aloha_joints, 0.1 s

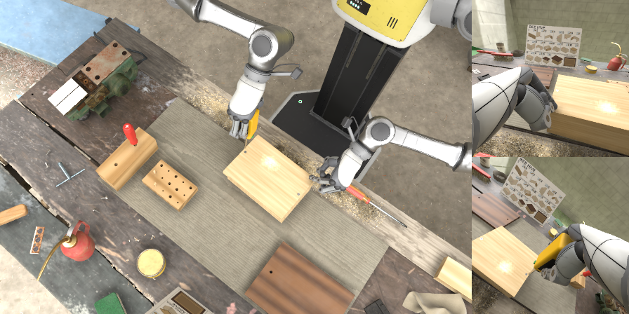R joints 61 50 -65 135 39 -93 87, 562 -92 1083, 0 3 -100, 100 9 1, 35, tips 14 25 133, 25 77 135, 8 77 134, -11 47 60. L joints 22 49 -68 128 -17 -68 128, 520 122 929, 34 -53 -78, -89 -44 -9, 0, tips 22 -48 87, 20 -42 130, 6 -47 81, -11 -43 72. Torso joints 814. Base. Camera 999 182 2055, -33 -23 -92, -61 79 2
[0.378, 0.864, -1.180, 2.235, -0.298, -1.193, 2.229, 0.00, 0.022, -0.048, 0.087, 0.020, -0.042, 0.130, 0.006, -0.047, 0.081, -0.011, -0.043, 0.072, 1.072, 0.868, -1.132, 2.350, 0.686, -1.615, 1.515, 0.34, 0.014, 0.025, 0.133, 0.025, 0.077, 0.135, 0.008, 0.077, 0.134, -0.011, 0.047, 0.060, 0.814, 0.000, 0.000, 0.000]

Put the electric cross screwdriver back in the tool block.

[0.373, 0.856, -1.187, 2.219, -0.304, -1.188, 2.229, 0.00, 0.023, -0.048, 0.087, 0.019, -0.046, 0.132, 0.006, -0.047, 0.080, -0.011, -0.043, 0.072, 1.073, 0.868, -1.131, 2.348, 0.689, -1.614, 1.513, 0.20, 0.018, 0.066, 0.116, 0.023, 0.054, 0.128, 0.006, 0.057, 0.127, -0.011, 0.046, 0.060, 0.814, 0.000, 0.000, 0.000]
